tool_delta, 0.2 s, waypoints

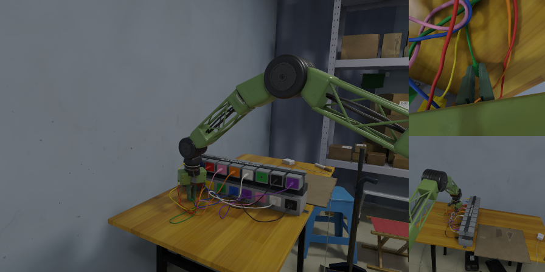R -50 473 1069, -4 99 10, -93 0 -38, 10. Base. Camera 472, 0 18 98, 100 -1 0

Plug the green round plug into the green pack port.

R499502478500500500490 B500500500
